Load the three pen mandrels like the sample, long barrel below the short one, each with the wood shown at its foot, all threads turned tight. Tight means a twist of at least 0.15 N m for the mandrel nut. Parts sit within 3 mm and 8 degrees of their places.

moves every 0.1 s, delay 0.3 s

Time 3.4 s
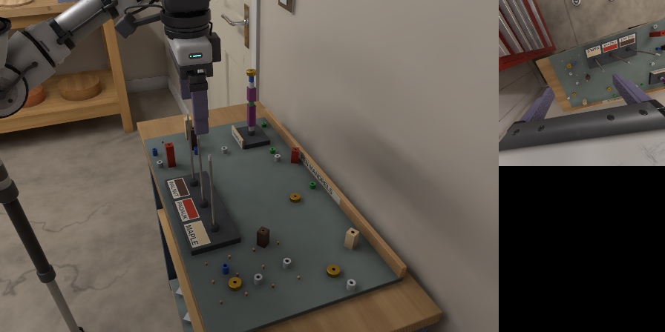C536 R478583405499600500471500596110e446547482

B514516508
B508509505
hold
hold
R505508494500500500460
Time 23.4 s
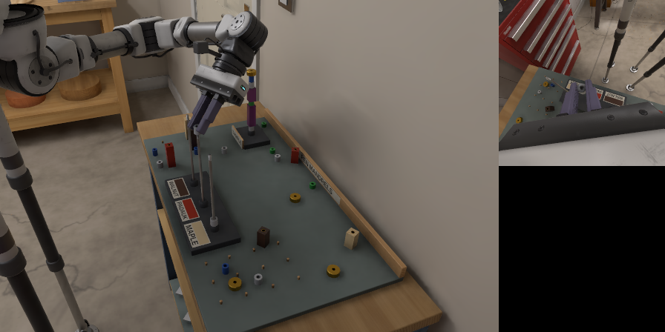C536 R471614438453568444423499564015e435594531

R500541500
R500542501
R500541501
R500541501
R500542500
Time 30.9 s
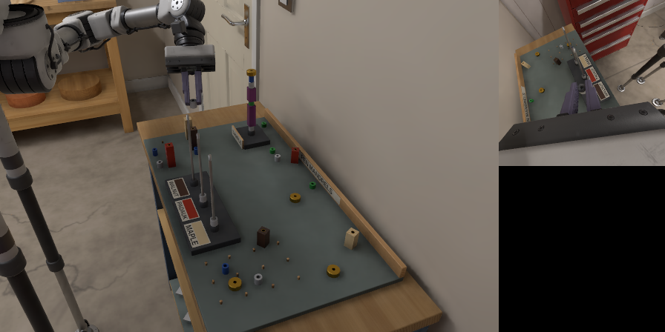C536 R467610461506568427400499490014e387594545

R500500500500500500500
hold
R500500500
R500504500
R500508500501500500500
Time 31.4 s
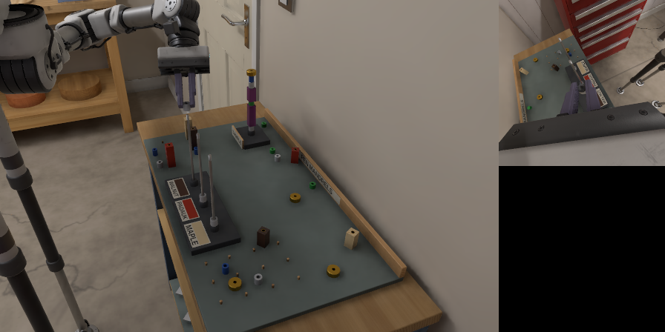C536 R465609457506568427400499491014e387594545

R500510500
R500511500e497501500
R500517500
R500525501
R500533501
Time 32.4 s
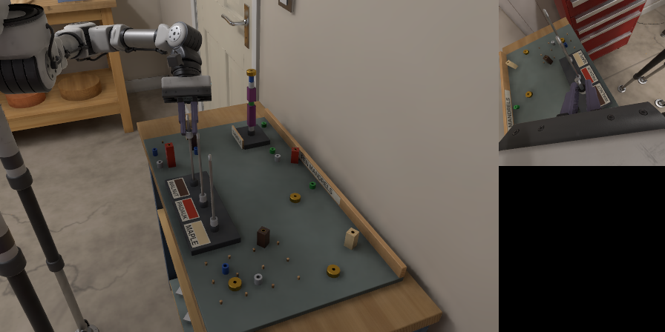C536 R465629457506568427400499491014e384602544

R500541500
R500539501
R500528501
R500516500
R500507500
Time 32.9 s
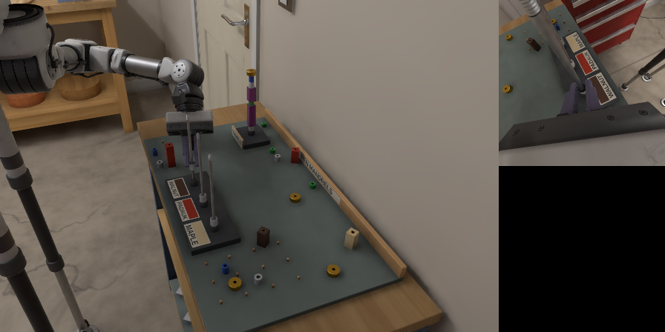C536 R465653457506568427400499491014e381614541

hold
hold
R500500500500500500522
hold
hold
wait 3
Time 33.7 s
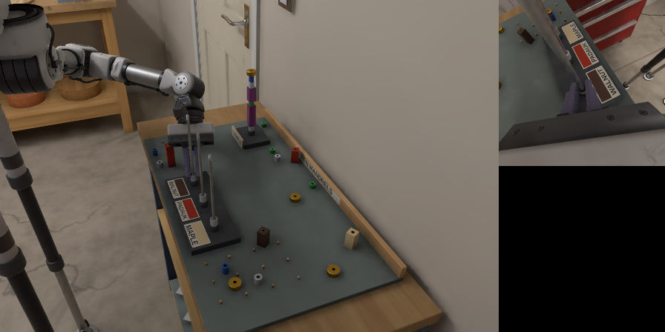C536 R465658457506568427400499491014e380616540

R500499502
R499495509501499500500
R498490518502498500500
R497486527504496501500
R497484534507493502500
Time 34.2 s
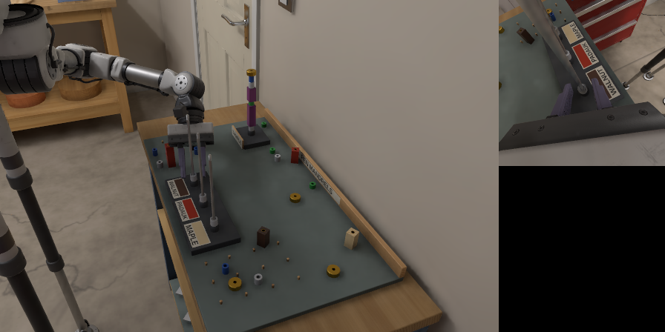C536 R465658457506568427400499491036e380616540

R496483541510491502500
R495484545512489502500
R495487548512489503500
R495491548512489504500
R495495546511490504500
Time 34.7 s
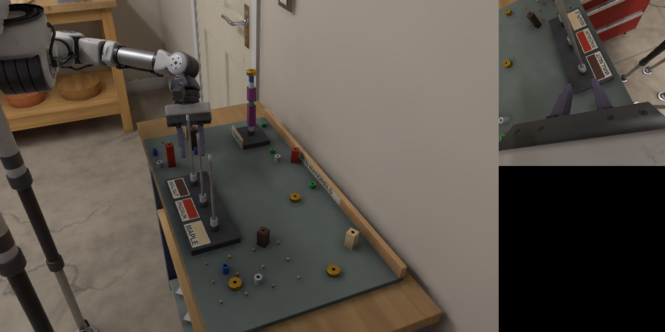C536 R464650473512576436402499481036e372605543

R495499543509491504500
R496501535506494503500
R498503526504496502500
R499503514
hold
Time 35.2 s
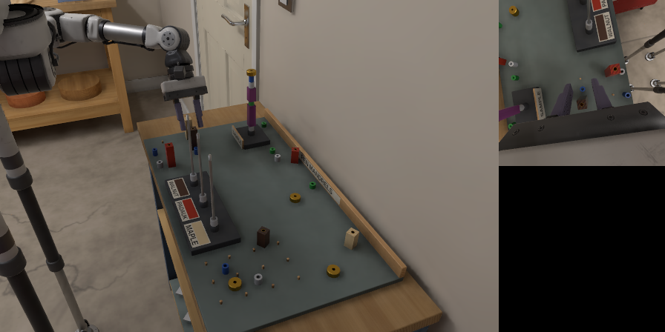C536 R461646500517589457408499461036e362590543

hold
R500500500
R500501500
R500508500500501500500
R500515500500502500500
R500519500
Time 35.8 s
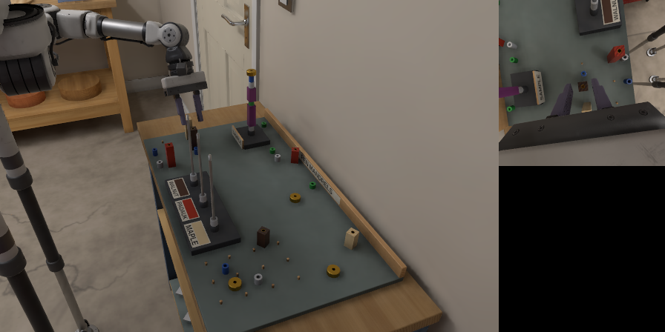C536 R461647505517590459409499459036e361589543

R500519499
R500512499
R500504500
hold
hold
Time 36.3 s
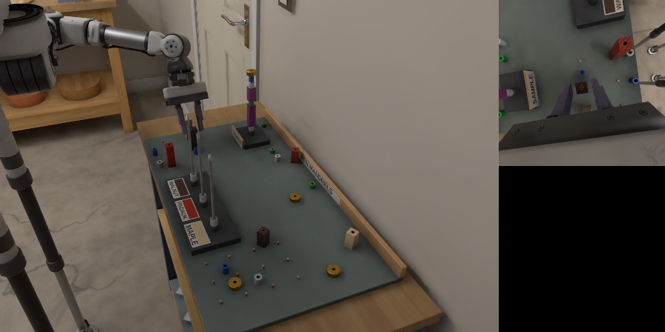C536 R461655504516590459408498460036e362593542

R500500500501500500464
hold
hold
hold
hold
hold
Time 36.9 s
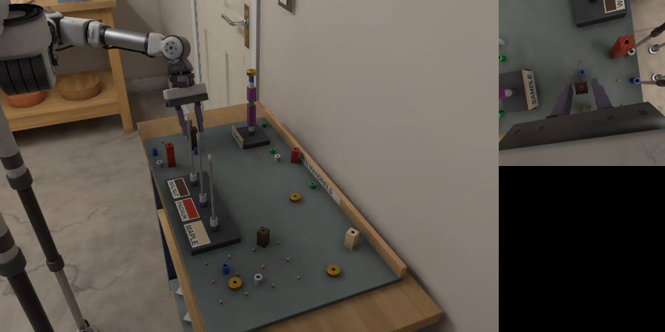C536 R461656504516590460408499460032e362593543

R500498500
R500493500
R500486499
R501476493
R502467485
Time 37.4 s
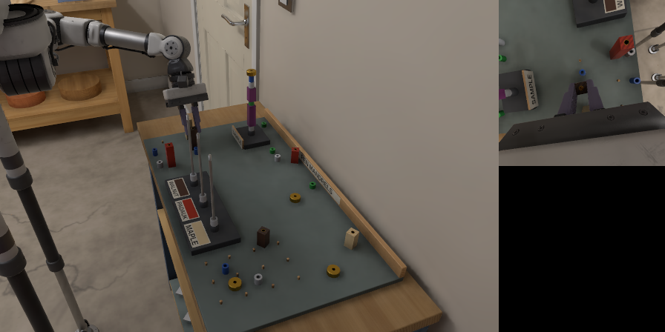C536 R461655504516590460408499460019e362593543

R503461477499501500500
R503457470499502500500
R504456466
R504456465500501499500
R504457465
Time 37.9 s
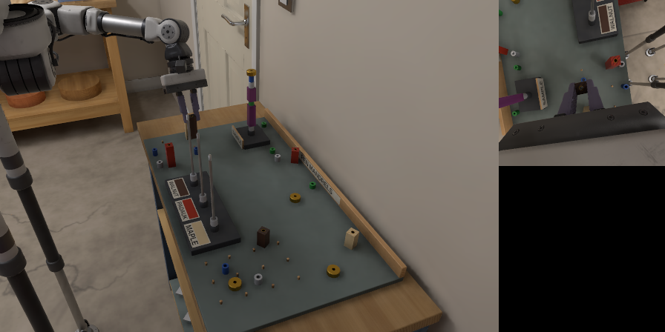C536 R461641499516590460408499460019e364586543

R504458464499502500500
R504459463
R505460462
R504463463500501500500
R504468464
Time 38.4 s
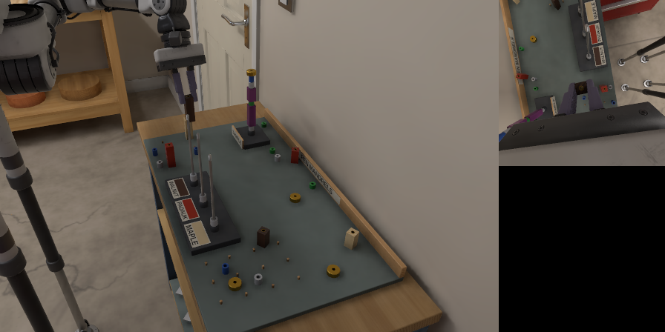C536 R463616478515590459407499463019e376570544

R504479470499501500500
R503490477
R502497487
R500500496
hold
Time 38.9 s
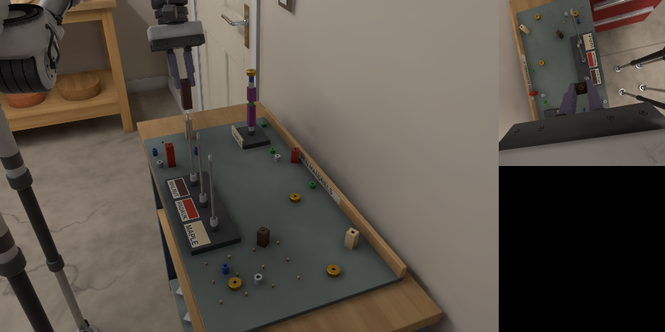C536 R465600461514590460407499464019e387559542

hold
R501505500
R501509500
R500511500
R500512500
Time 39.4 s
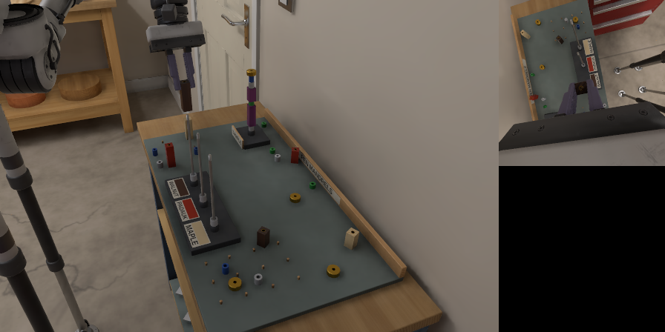C536 R465599458515590459407499464019e390558542

R500516500
R500523500
R500530500
R500535500
R500536500
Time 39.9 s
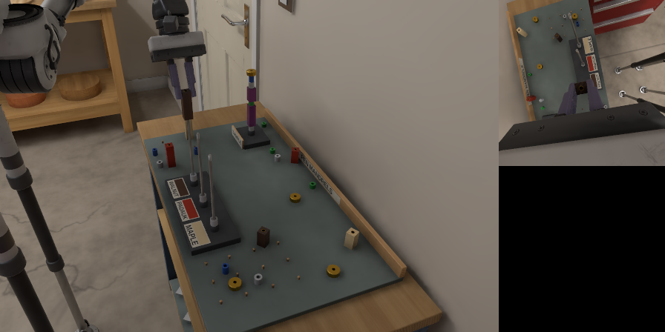C536 R465607458514590459407499465020e390562543

R500537500
R501537500
R501537500
R501537500
R500535500
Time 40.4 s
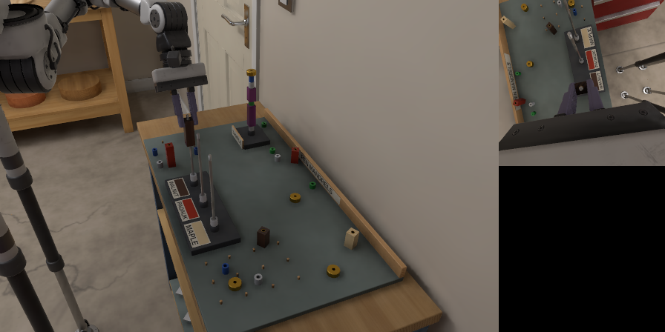C536 R465624458515590459407499464019e391567544

R500526500
R500515500
R501506500
hold
hold
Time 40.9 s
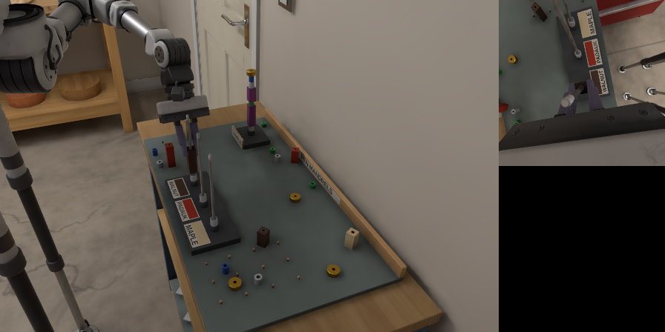C536 R465642458515590459407499465019e393575545

R501500500500500500517
hold
hold
hold
hold
hold
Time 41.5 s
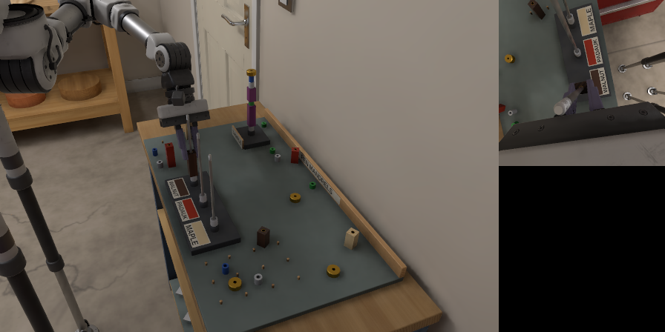C536 R465644458514590459406499465020e394575545

R498498504
R495494511
R490492519
R486492525
R481497529
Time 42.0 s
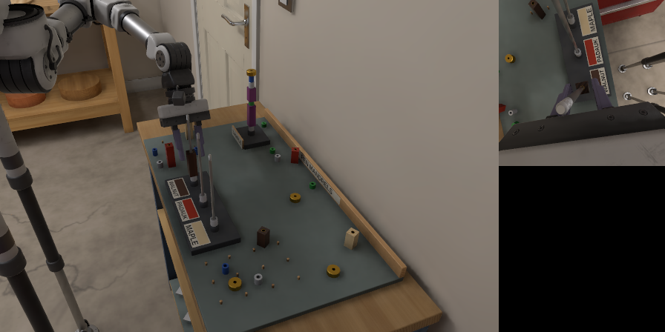C536 R465643459514590459406499465036e391575545

R476504532
R474510531
R477512527
R481511522
R485509519
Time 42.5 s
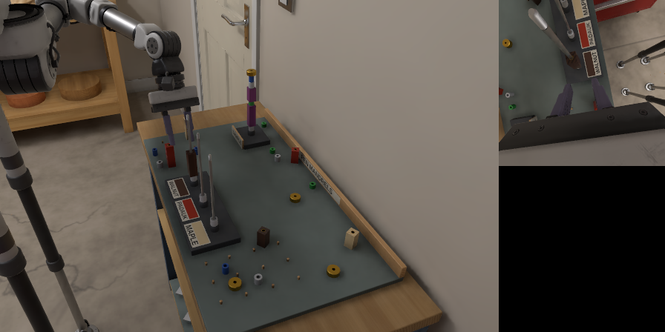C536 R457642472515590459407499465036e373576545

R490507513
R495503506
hold
hold
hold
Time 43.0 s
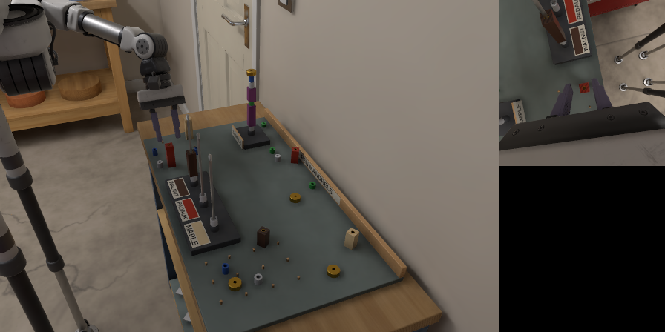C536 R447647483515590458406499465036e355579541

R501508500
R501516500
R500520500
R500519500
R500512500
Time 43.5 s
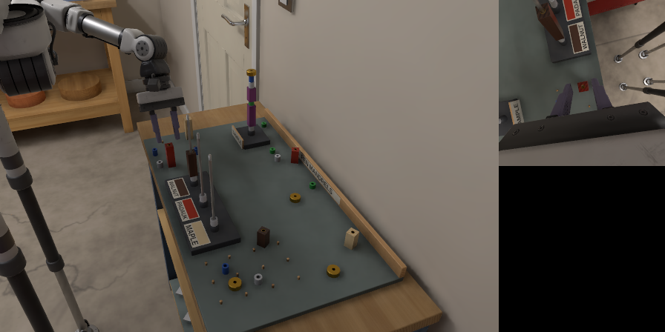C536 R447650484515590458406499465036e356580541

hold
hold
hold
R500500499500500500464
hold
R500500500
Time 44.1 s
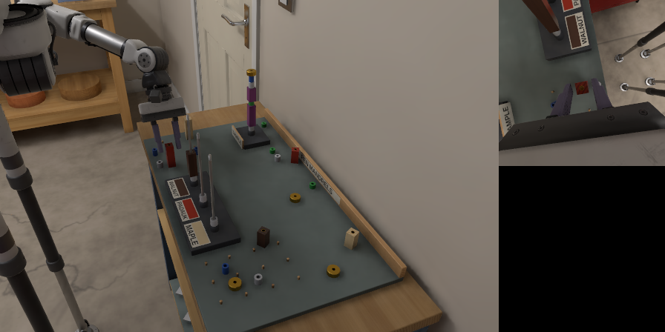C536 R447655484515590458406499465036e357583541

hold
hold
hold
R500496500
R500490500
R500480500500501500500
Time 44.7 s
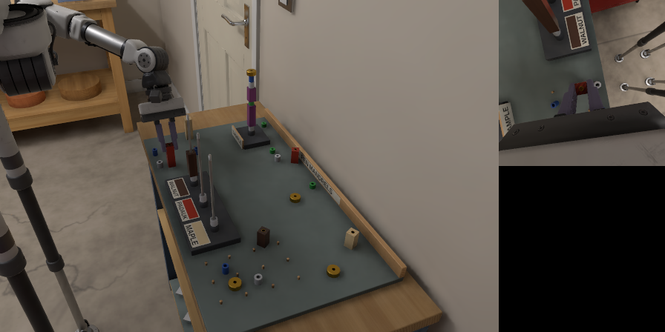C536 R447655483515590458406499465019e357583541

R500471500500503499500
R500464498500507500500
R501461497500513500500
R502462497500517500500
R502464496500519500500
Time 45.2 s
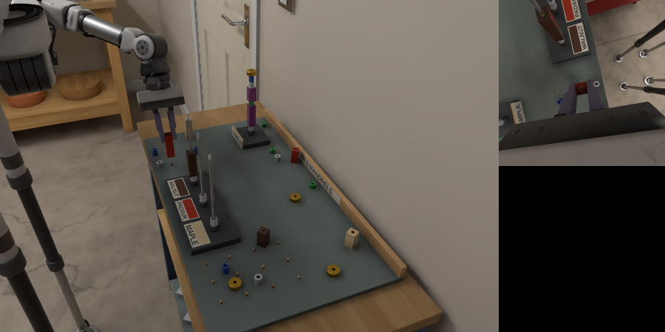C536 R447643483513590458405499469019e356577541

R503466494500519500500
R504468493499519500500
R504470493499518500500
R504471492500518500500
R505473490500519500500
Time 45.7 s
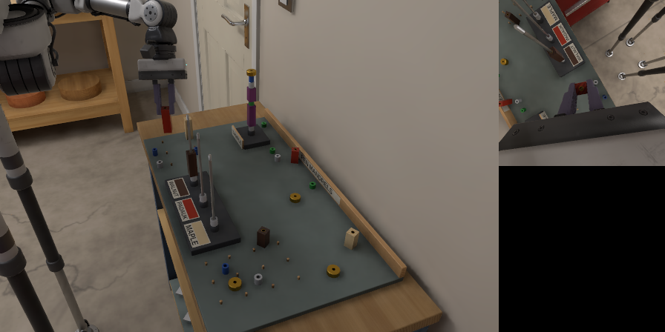C536 R448624481499590456400500503019e366571543

R507474488500519501500
R508476486500518501500
R508477485500518500500
R509479483500518500500
R510481481500518500500
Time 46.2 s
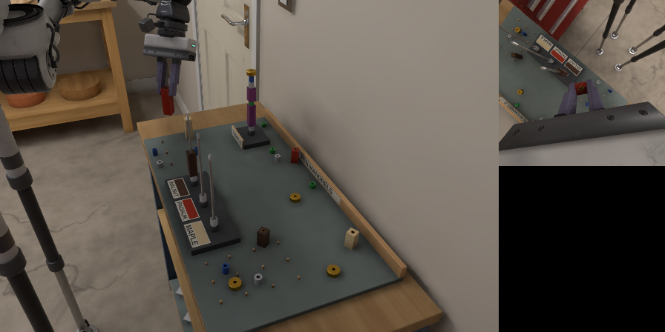C536 R452609475483590459407499536019e383566544

R512484479500518500500e541490493
R513486478500518500500e542489490
R514489476500518500500e544492488
R514492474500518500500e546495485
R515495472499518500500e546496482
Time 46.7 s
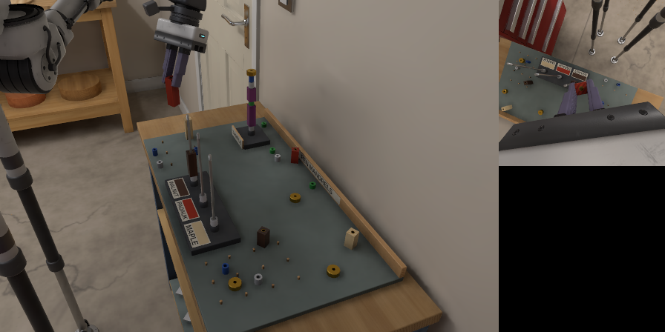C536 R456600466472590466422499563019e400562542

R516498471499518500500
R517501470500518500500
R518503469500517500500
R517504470500514499500
R515505475500509499500
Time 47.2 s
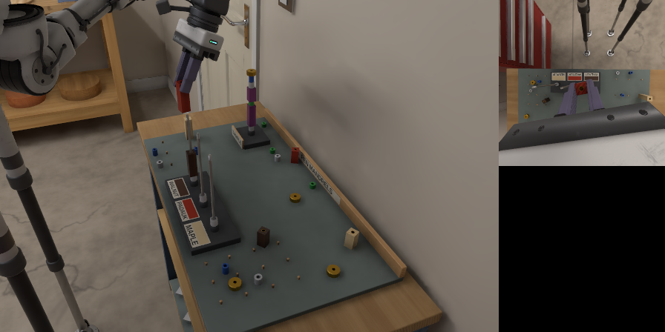C536 R464597452462589477448500585019e425559533

R510504483500505499500
R504502492
hold
hold
hold
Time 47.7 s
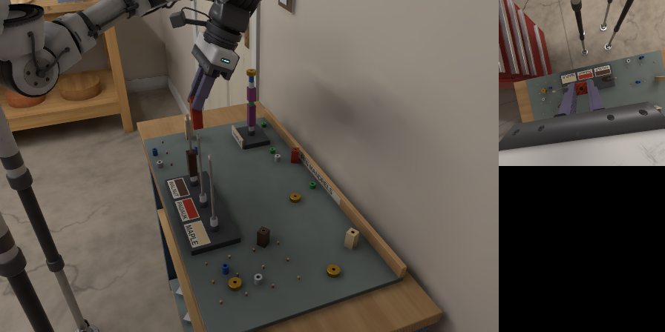C536 R472599439459590485465500594019e444560520

R500505501500500501500e499500501
R500510501e500503501
R500511501e499503502
R500511500e500505502
R500516500e501508502
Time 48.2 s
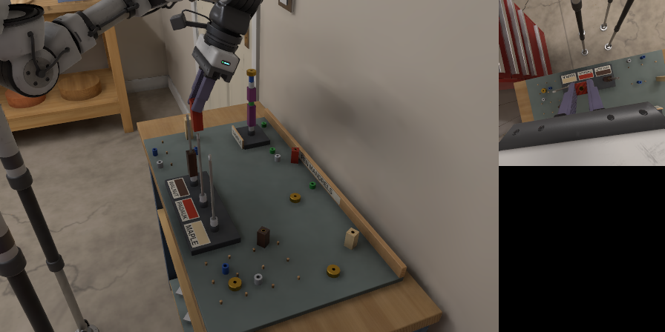C536 R472601439458589485465499594019e443560520

R500524500e501511503
R500530500
R500535500
R500537501
R500537501
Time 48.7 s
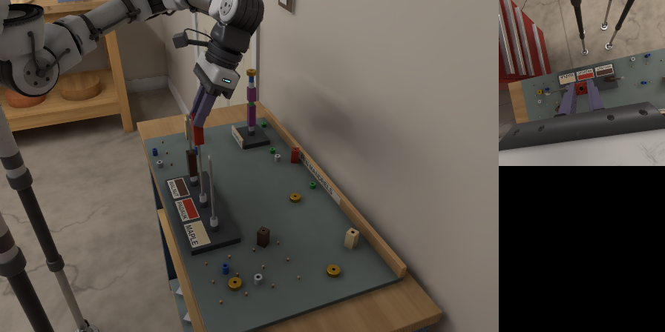C536 R471612439458589484465500594019e444566522

R500537501
R500537500
R500538500e502515500
R500536501
R500526501
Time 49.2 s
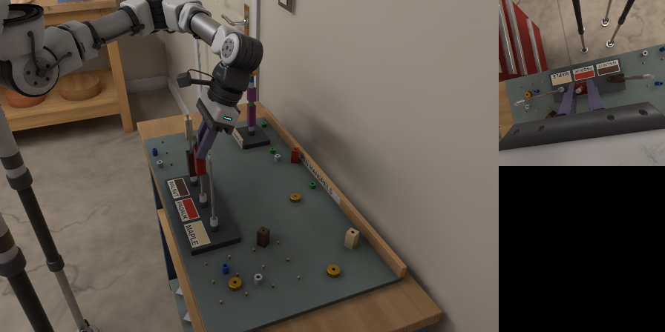C536 R471630439458589484465500594019e445575523

R500515501
hold
hold
R500500501500500500516
hold
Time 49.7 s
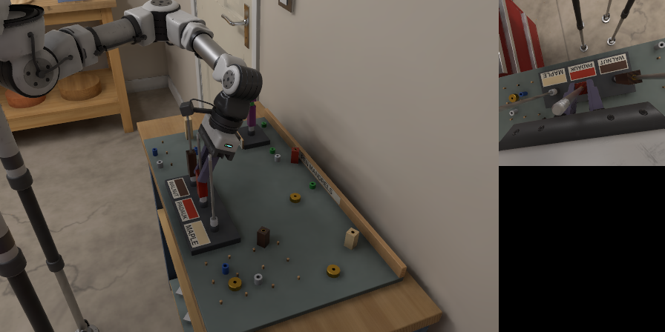C536 R471644439458589484465500594019e446582523

hold
R500500500
R501498500
R506492503
R512485508
R517478515
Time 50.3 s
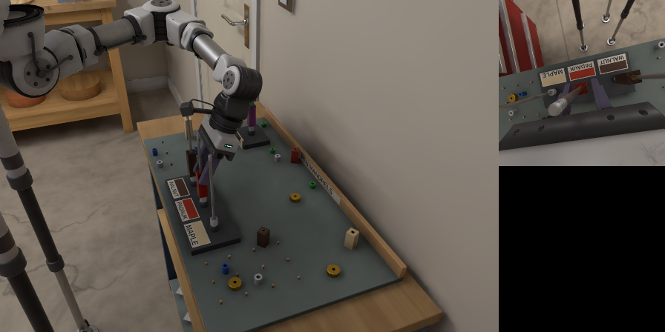C536 R471644439458589485465500594035e446582523

R518475524
R513477535
R506483544
R497492549500501500500
R489500550
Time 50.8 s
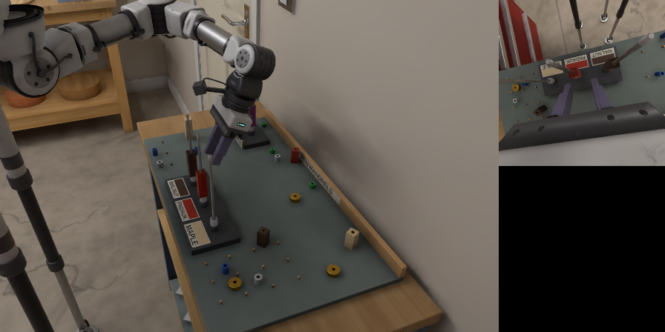C536 R479634447458589484465500594035e444578524

R484505549e464499521
R482509547501501501500
R480512546e464493516
R479513545500501500500e464488513
R478513545e462491512
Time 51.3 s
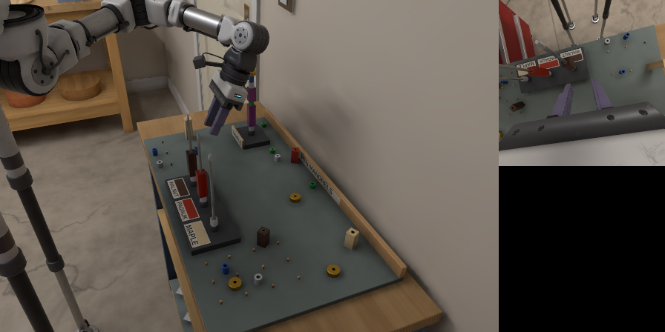C536 R474633476458589485466500594035e425576537

R477515544500501500500
R478516544
R478516544501501500500
R480514542
R483512538
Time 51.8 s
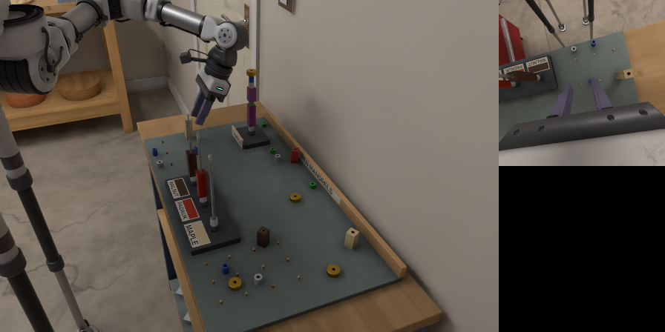C536 R462641500458589485467501594035e405575543

R487510531
R491507524
R496504514
R499501505
hold
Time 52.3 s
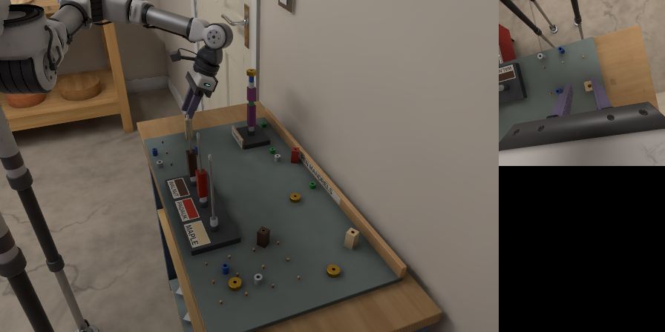C536 R454647518458589485468500595035e392577545

hold
hold
R501508499500497500500
R501516499500494500500
R501520499499495500500
R500519500
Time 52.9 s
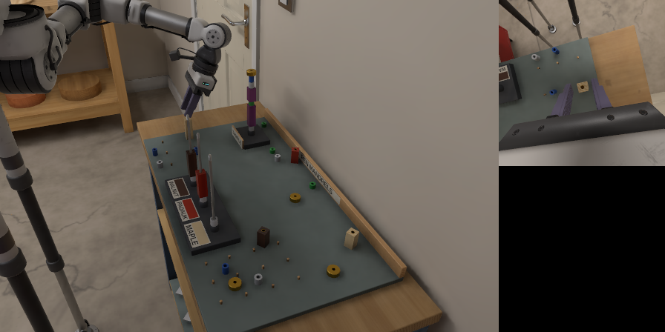C536 R454647520458589486468500595035e392577545

R500512500
hold
hold
hold
R500500500500500500465
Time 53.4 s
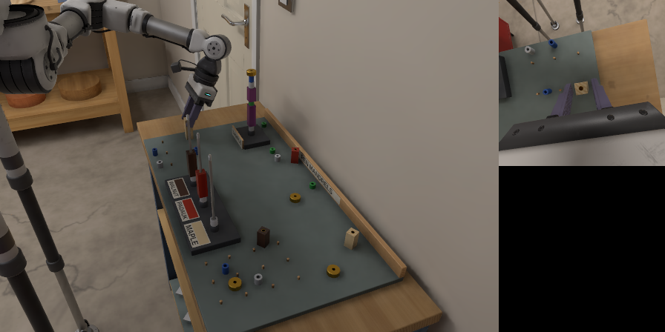C536 R454656519458589482462501593035e392582546

hold
hold
hold
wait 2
R500496500
R500490500
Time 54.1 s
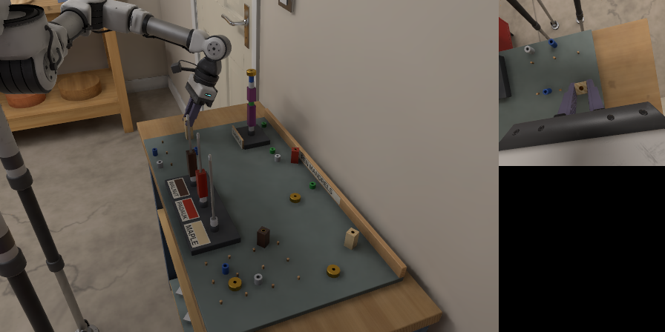C536 R454656519459589482462501593019e392582546

R503481500
R509472499
R514465493
R517460485e519467494
R517458476e522459491
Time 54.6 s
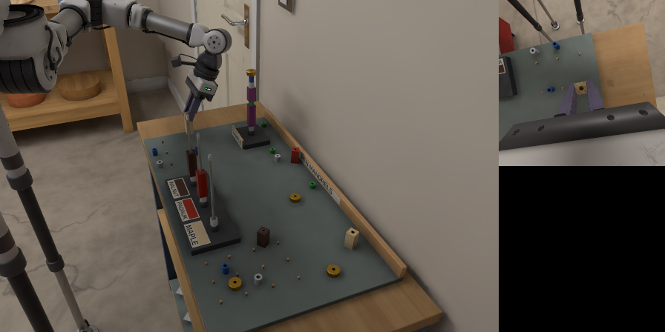C536 R456648519459589482462501593019e393578545

R515459469e520467491
R514463463500501500500
R513467461
R511470458
R510471456
